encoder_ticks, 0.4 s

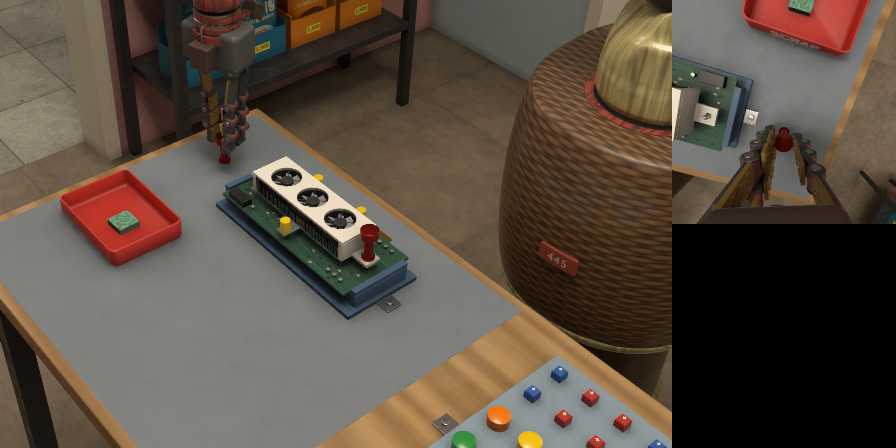R joints 53 25 35 84 0 35 -66, 391 -472 62, 0 0 -100, 24 -97 0, 23. Torso joints 265. Camera 1139 458 885, -56 -52 -64, -70 71 3
2647,2338,2443,3001,2047,2452,1294,23,265

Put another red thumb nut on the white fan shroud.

2632,2257,2422,3045,2050,2510,855,13,265
